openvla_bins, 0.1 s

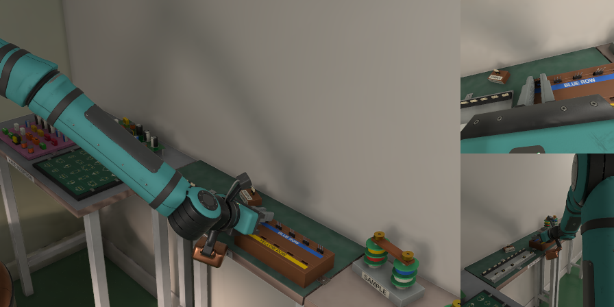R 77 137 1264, 66 9 75, 68 34 -64, 14. Base. Camera 764, 1 -89 -46

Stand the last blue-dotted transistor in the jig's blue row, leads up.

128 129 129 128 128 128 23 128 128 128
